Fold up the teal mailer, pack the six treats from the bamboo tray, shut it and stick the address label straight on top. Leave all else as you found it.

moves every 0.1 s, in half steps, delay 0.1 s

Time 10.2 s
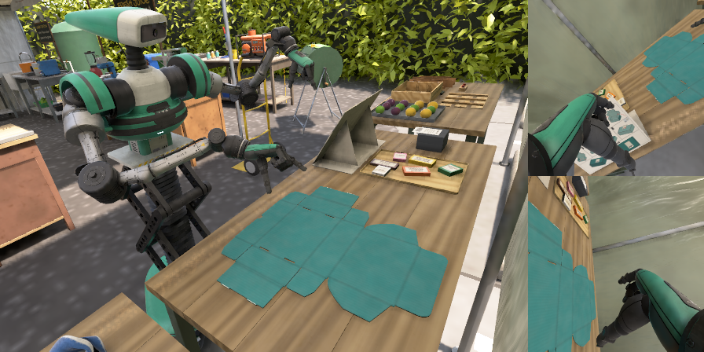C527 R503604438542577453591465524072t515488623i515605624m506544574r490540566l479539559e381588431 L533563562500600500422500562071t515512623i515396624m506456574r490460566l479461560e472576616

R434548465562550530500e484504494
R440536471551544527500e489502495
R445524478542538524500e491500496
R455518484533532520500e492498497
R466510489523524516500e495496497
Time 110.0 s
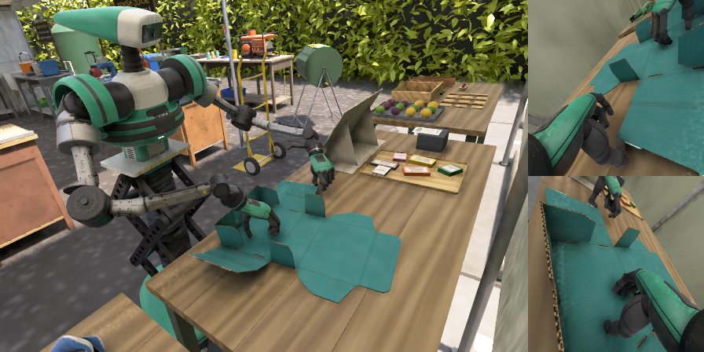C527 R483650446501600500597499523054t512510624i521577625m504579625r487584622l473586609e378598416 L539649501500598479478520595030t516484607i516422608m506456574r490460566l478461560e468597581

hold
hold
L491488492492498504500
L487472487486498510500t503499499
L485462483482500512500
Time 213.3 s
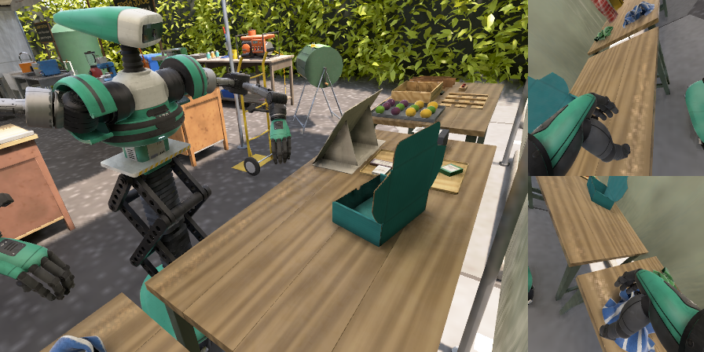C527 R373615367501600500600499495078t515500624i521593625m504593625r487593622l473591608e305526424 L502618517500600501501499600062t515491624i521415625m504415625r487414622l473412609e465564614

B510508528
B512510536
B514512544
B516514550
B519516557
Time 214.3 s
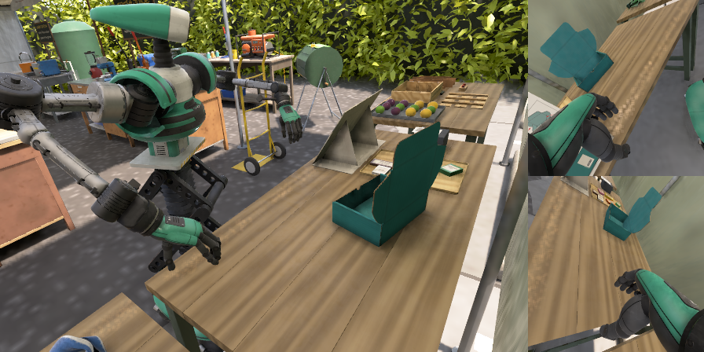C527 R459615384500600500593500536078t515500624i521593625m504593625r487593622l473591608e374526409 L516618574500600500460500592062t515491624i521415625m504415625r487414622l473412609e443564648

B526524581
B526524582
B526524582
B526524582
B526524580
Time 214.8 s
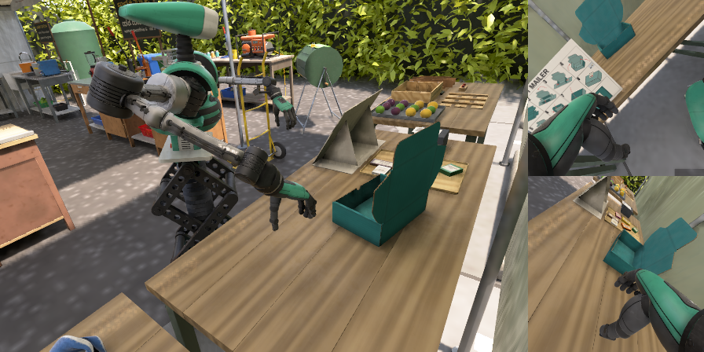C527 R510616415500600500579500561078t515500624i521593625m504593625r487593622l473591608e416526414 L512618613499600500436500577062t515491624i521415625m504415625r487414622l473412609e424564663

B525523577
B524522574
B523520571
B521518566
B519517560
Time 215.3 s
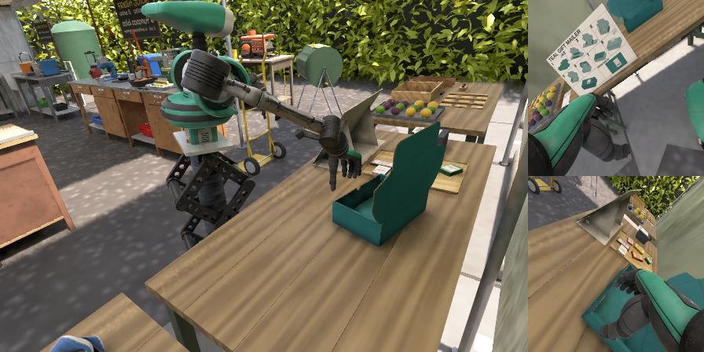C527 R553615464500600500557500582078t515500624i521593625m504593625r487593622l473591608e469526437 L495618654499600500416500554062t515491624i521415625m504415625r487414622l473412609e393564674

B518516553
B516513546
B513511539
B510509532
B508507524
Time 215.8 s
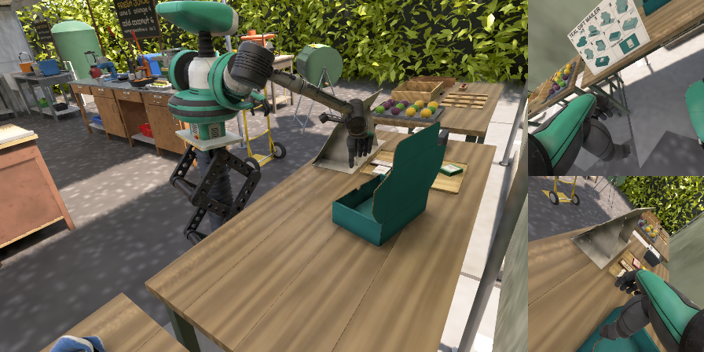C527 R569615494500600500544500590078t515500624i521593625m504593625r487593622l473591608e488526453 L482618672499600500409500540062t515491624i521415625m504415625r487414622l473412609e379564676

B505504516
B503502507
B505498501
B512493500
B522487500
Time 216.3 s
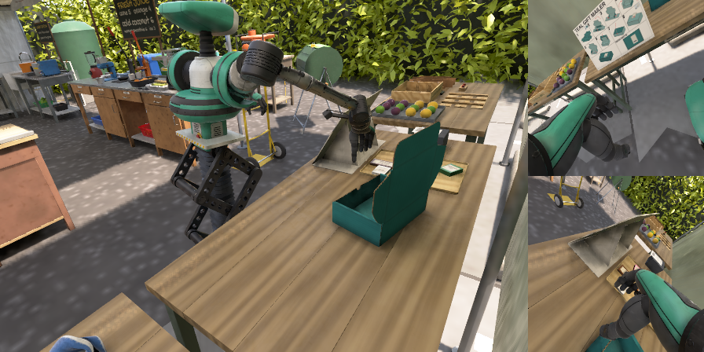C527 R573615501500600500540500592078t515500624i521593625m504593625r487593622l473591608e496526459 L479618676500600500407500537062t515491624i521415625m504415625r487414622l473412609e375564676

R509504501499500502500 B530483500
B535481500
B536480500
B534481500
R496498499 B529484500
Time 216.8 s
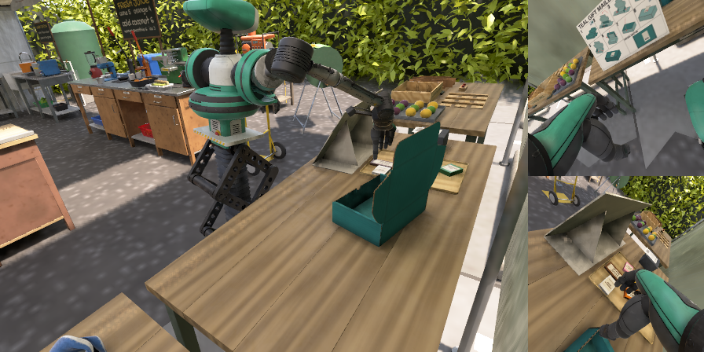C527 R594616505500600500540500592078t515500624i521593625m504593625r487593622l473591608e514526462 L500618679499600500407499537062t515491624i521415625m504415625r487414622l473412609e393564679

B522488500
B513493500
hold
hold
hold
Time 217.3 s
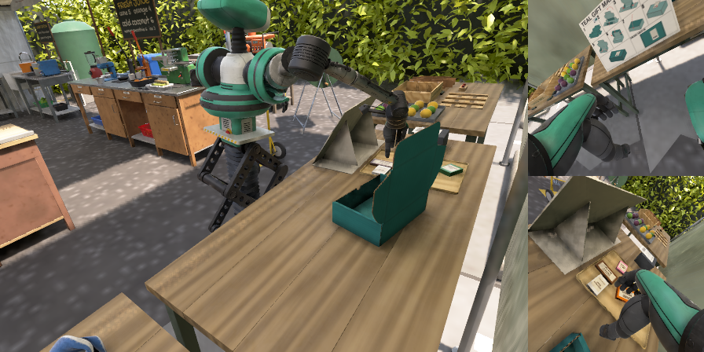C527 R603616507499600500540500592078t515500624i521593625m504593625r487593622l473591608e525526464 L509618681499600500407499537062t515491624i521415625m504415625r487414622l473412609e404564681

hold
hold
R540518520500494500500
R572532536500488500500i500501500m500501500r500501500l499504498
R585540545500484500500
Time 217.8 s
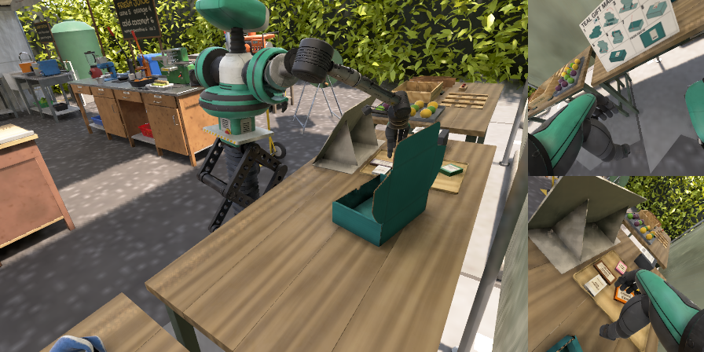C527 R610619510500600500536500593079t515500624i521593625m504593625r487594622l473591608e534531465 L508618681500600500407500537062t515491624i521415625m504415625r487414622l473412609e404564681

R587540546500484500500t500499500l499505498
R587538546498486499500
R585538545498486499500i500501500r501501500
R585538545499486497500
R580534542499486497500r500501500
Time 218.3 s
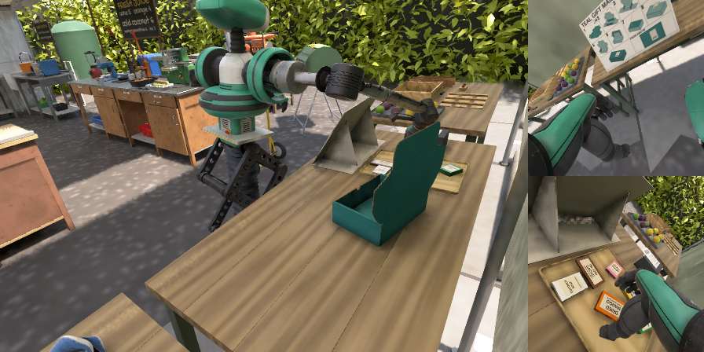C527 R633630522499600500522500597080t515499624i521594625m504594625r488595622l473594607e557550478 L508618681500600500407500537062t515491624i521415625m504415625r487414622l473412609e404564681

R550522526
R518506510
hold
hold
R498500499500500500500
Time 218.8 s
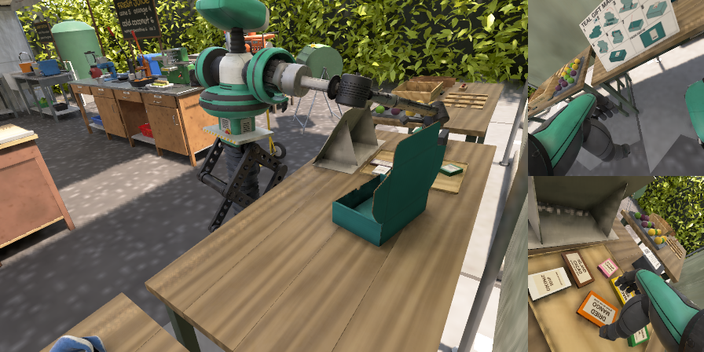C527 R640632526500600500519500598081t515499624i521595625m504594625r487595622l472594607e562555485 L508618681500600500407500537062t515491624i521415625m504415625r487414622l473412609e404564681

hold
R500514500
R498536499500504500500
R498550499500506500500
R498556496500504500500
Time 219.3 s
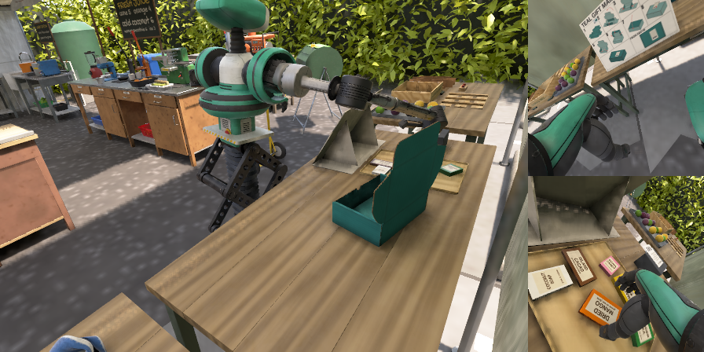C527 R639639525499600500521500598081t515499624i521595625m504594625r487595622l472594607e563558486 L508618681499600500407500537062t515491624i521415625m504415625r487414622l473412609e404564681

R498552499500504500500
R500542500
R498528499
hold
hold
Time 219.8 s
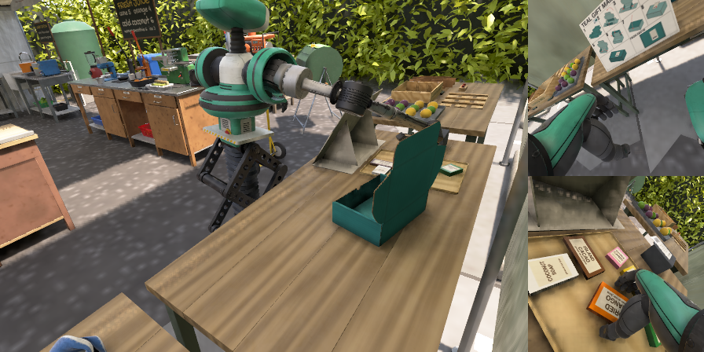C527 R639649525499600500523500597081t515499624i521595625m504594625r487595622l472594607e564562489 L508618681499600500407500537062t515491624i521415625m504415625r487414622l473412609e404564681

hold
Rt500502500i500498500r500497500l500499500
Rt500507501i500496501m500498500
Rt500502500i500499500m500499500
Rt500506500i500497500m500498500l499503499
Rt500499500i500499500m500498500r500498500l499501500
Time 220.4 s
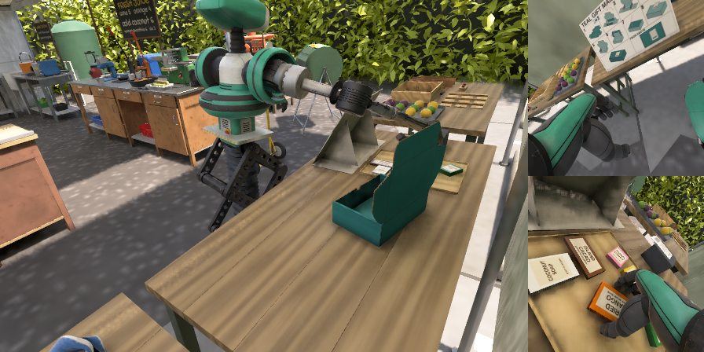C527 R639649525499600500523500597075t515503625i521592626m504593625r487593622l473590609e564562489 L508618681499600500407500537062t515491624i521415625m504415625r487414622l473412609e404564681

Rt500501500m500499500r500497500l499501500
Rt500506500i500497500m500497500
Rt500499500i500501500m500499500
Rt500505500i500497500m500497500
R500500500t500497500i500499500m500499500
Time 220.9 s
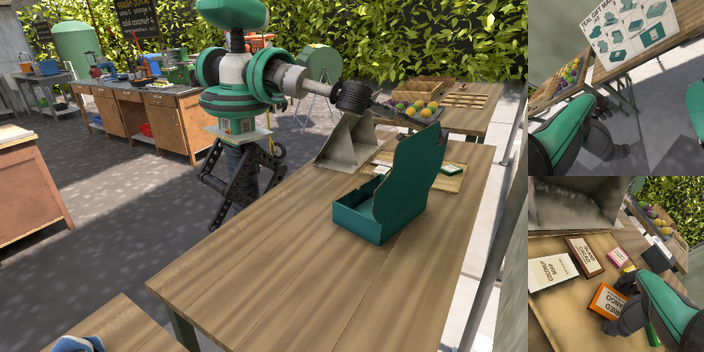C527 R639649525499600500523500597067t515507625i521589626m504589625r487590622l472591609e564562489 L508618681499600500407500537062t515491624i521415625m504415625r487414622l473412609e404564681

Rt500501500i500496500m500497500r500497500l500498501
Rt500502500i500499500m500499500
Rt500500499m500498500r500498500
Rt500501500i500499500
Rt500507500i500495500m500496500
Rt500499500i500499500m500499500
Rt500499500r500497500l500497500
Rt500499500i500499500m500499500
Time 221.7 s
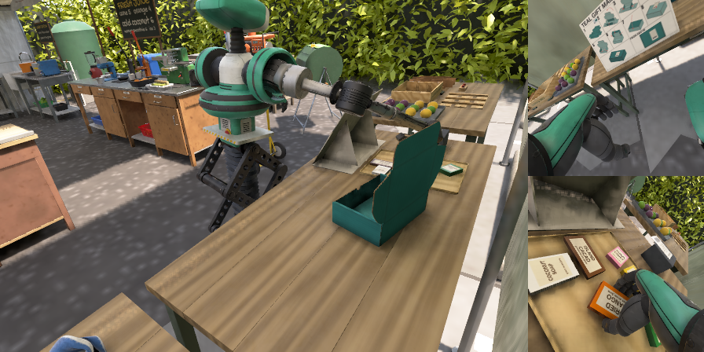C527 R639649525499600500523500597062t515509625i521585626m504586625r487586622l473588609e564562489 L508618681499600500407500537062t515491624i521415625m504415625r487414622l473412609e404564681

Rt500500499i500501500m500499500r500495500l500497500
Rt500505500i500498500l500497500
Rt500501500m500498500r500498500l500499500
Rt500503500i500499500m500499500l500499500
Rt500508500i500497500m500498500r500497500l500497500
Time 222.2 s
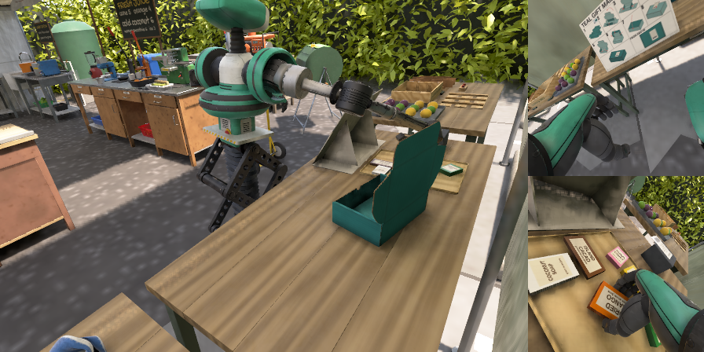C527 R639649525499600500523500597058t515511624i521584626m504584625r487582622l473584609e564562489 L508618681499600500407500537062t515491624i521415625m504415625r487414622l473412609e404564681

Rt501514499i500494500m500496500
Rt501514498i500493499m500496499r500498500
Rt500514498i500492499m500495499r500498500l500498500
Rt500514498m500494499r500497500l500498500
hold
Rm500495499
Rt499514498
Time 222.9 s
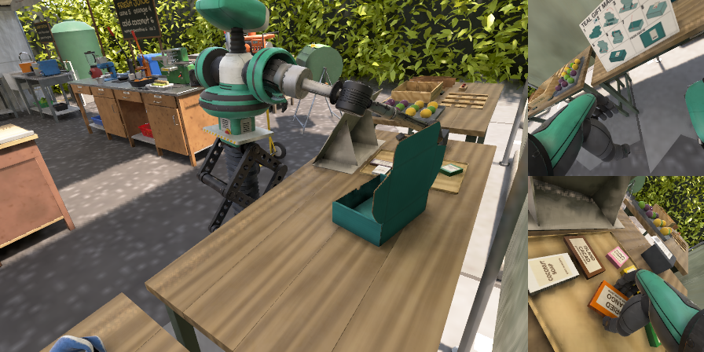C527 R639649525499600500523500597053t516514624i521582625m504582625r487581622l473579609e564562489 L508618681499600500407500537062t515491624i521415625m504415625r487414622l473412609e404564681

hold
R500484500
R500460500
R496438495500502500500
R485426487500506500500
R467428473500514500500
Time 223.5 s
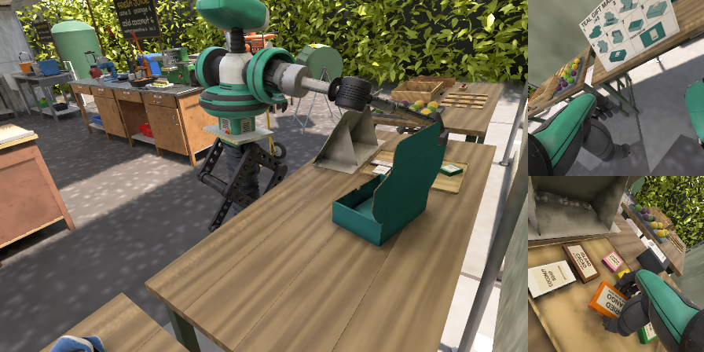C527 R638640524500600500524501597053t515514624i521582625m504582625r487582622l473579609e563558486 L508618681499600500407499537062t515491624i521415625m504415625r487414622l473412609e404564681

R448444455500524500500
R434458444502530501500
R429464438502530501500e420426446
R429470433502530501500
R432476433502530501500
